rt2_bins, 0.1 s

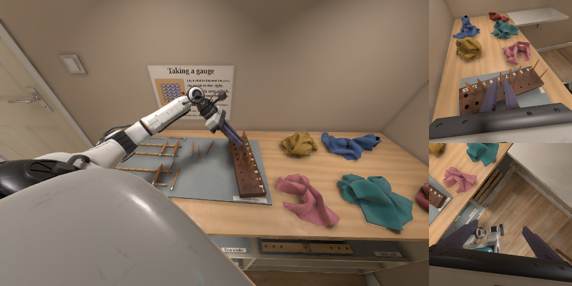R 274 -280 331, 15 3 -99, -29 -95 -8, 128. L 546 292 144, 33 -63 -70, -84 -53 8, 18. Base. Head 42 41. Camera 132 57 544, 56 51 -66, 67 -74 0

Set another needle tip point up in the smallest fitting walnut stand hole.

0 128 128 128 128 128 128 0 126 132 133 130 139 136 220 128 128 128 128 128
